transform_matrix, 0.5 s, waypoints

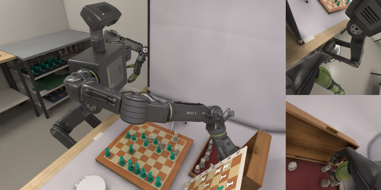R 674 -216 829, 1 1 -100, 79 -61 0, 27, tips 15 26 125, 24 68 126, 7 68 126, -10 40 66, -21 39 59. L -15 347 855, -85 -20 -48, -49 63 60, 96, tips 15 12 123, 21 -106 124, 4 -106 125, -13 -107 122, -28 -104 102. Base. Camera 527 -740 1453, -30 78 -55, 94 35 -1
right matrix: 0.607 0.795 0.008 0.674 0.795 -0.607 0.005 -0.216 0.009 0.003 -1.000 0.829; gripper: 0.027; thumb: 0.015 0.026 0.125; index: 0.024 0.068 0.126; middle: 0.007 0.068 0.126; ring: -0.010 0.040 0.066; little: -0.021 0.039 0.059
left matrix: -0.181 -0.490 -0.853 -0.015 -0.747 0.632 -0.204 0.347 0.639 0.601 -0.480 0.855; gripper: 0.096; thumb: 0.015 0.012 0.123; index: 0.021 -0.106 0.124; middle: 0.004 -0.106 0.125; ring: -0.013 -0.107 0.122; little: -0.028 -0.104 0.102
base: 0.000 0.000 0.000

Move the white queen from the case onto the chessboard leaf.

right matrix: 0.607 0.794 0.008 0.674 0.794 -0.608 0.005 -0.217 0.009 0.003 -1.000 0.806; little: -0.021 0.039 0.060
left matrix: -0.181 -0.490 -0.853 -0.014 -0.747 0.632 -0.204 0.347 0.639 0.601 -0.480 0.855
